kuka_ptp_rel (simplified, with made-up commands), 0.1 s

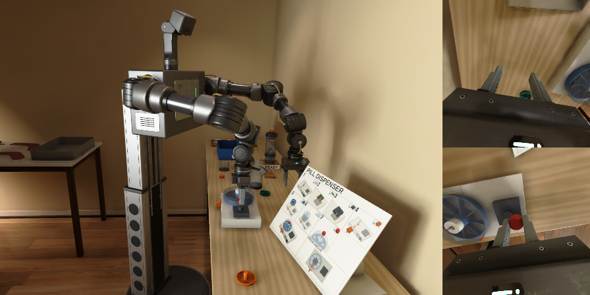R joints 85 10 -115 105 -66 -11 -24, 432 -90 117, 0 0 -100, 45 -89 0, 26. L joints 90 9 -123 68 -59 12 -90, 602 147 132, 0 0 -100, -89 -45 0, 57. Torso joints 896. Base. Camera 756 -1108 630, -37 89 -26, 92 39 2

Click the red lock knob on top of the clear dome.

R: PTP_REL {A1 0.38, A2 -3.97, A3 0.46, A4 -0.67, A5 -0.59, A6 0.77, A7 3.41}
R: GRIP(16.8)
L: PTP_REL {A1 0.00, A2 0.04, A3 0.01, A4 0.07, A5 0.01, A6 -0.05, A7 0.02}
